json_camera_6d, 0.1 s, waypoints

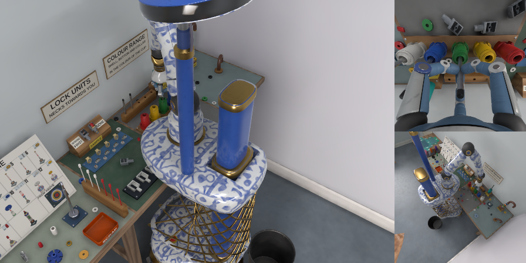R -171 -189 1913, 0 69 72, -91 30 -29, 4, tips 0 -10 131, 10 5 131, -8 4 131. Base. Camera 1376, 0 -69 -72
{"arm": {"position": [-0.171, -0.189, 1.913], "rotation": [0.413, 0.661, -0.627, -0.911, 0.296, -0.288], "gripper": 0.004, "thumb": [0.000, -0.010, 0.131], "index": [0.010, 0.005, 0.131], "middle": [-0.008, 0.004, 0.131]}, "base": [0.000, 0.000, 0.000]}

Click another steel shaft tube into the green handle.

{"arm": {"position": [-0.172, -0.187, 1.915], "rotation": [0.417, 0.655, -0.630, -0.909, 0.299, -0.290], "gripper": 0.002, "thumb": [0.000, 0.004, 0.121], "index": [-0.009, -0.006, 0.114], "middle": [0.011, -0.007, 0.114]}, "base": [0.000, 0.000, 0.000]}
